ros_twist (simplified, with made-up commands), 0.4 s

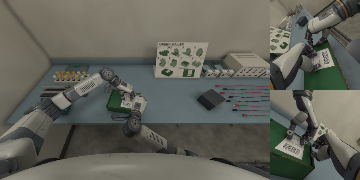R 450 -22 95, 56 -15 -82, 79 -21 58, 15, tips 15 34 123, 21 64 125, 4 64 126, -12 64 122, -27 67 109. L 479 51 89, -11 -1 -99, 1 100 -1, 32, tips 15 -23 124, 21 -70 125, 4 -70 124, -13 -70 121, -27 -74 109. Base. Head 0 52. Camera 123 0 636, 62 0 -79, 0 -100 0

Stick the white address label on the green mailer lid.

right_twist: {linear: {x: 0.000, y: 0.000, z: 0.000}, angular: {x: 0.00, y: 0.00, z: 0.00}}
right_gripper: {position: 0.028}
right_thumb: {thumb_x: -0.001, thumb_y: -0.014, thumb_z: 0.002}
right_index: {index_x: 0.000, index_y: 0.000, index_z: 0.000}
right_middle: {middle_x: 0.000, middle_y: 0.000, middle_z: 0.000}
right_ring: {ring_x: 0.000, ring_y: 0.000, ring_z: 0.000}
right_little: {little_x: 0.000, little_y: 0.000, little_z: 0.000}
left_twist: {linear: {x: 0.000, y: -0.001, z: 0.032}, angular: {x: 0.00, y: 0.00, z: 0.00}}
left_gripper: {position: 0.033}
left_thumb: {thumb_x: 0.000, thumb_y: 0.000, thumb_z: 0.000}
left_index: {index_x: 0.000, index_y: 0.000, index_z: 0.000}
left_middle: {middle_x: -0.002, middle_y: 0.000, middle_z: 0.002}
left_ring: {ring_x: 0.000, ring_y: 0.000, ring_z: 0.000}
left_little: {little_x: 0.000, little_y: 0.000, little_z: 0.000}
cmd_vel: {linear: {x: 0.000, y: 0.000}, angular: {z: 0.000}}
head: {pan: 0.00, tilt: 0.00}
